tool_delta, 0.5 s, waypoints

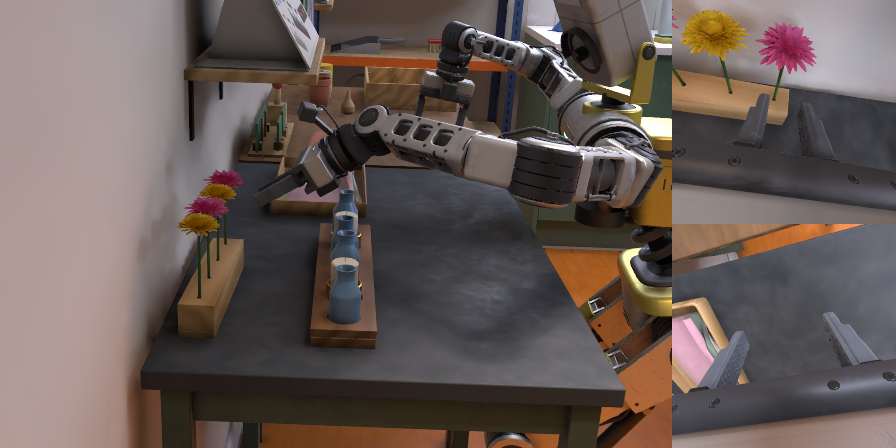R 239 440 1895, -17 98 1, 98 17 -2, 80. L -98 416 1307, -83 55 9, 10 0 99, 31. Base. Camera 1352, 1 33 94, 100 -3 0

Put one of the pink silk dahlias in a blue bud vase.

R499500500 L507496519508506495500 B500500500
